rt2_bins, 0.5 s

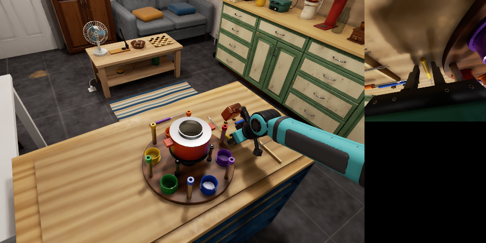R 615 -75 29, 50 -3 -87, 6 100 0, 30. Camera 223 486 726, 59 -43 -68, -57 -82 3

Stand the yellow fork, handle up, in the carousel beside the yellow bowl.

0 128 128 130 128 128 128 255
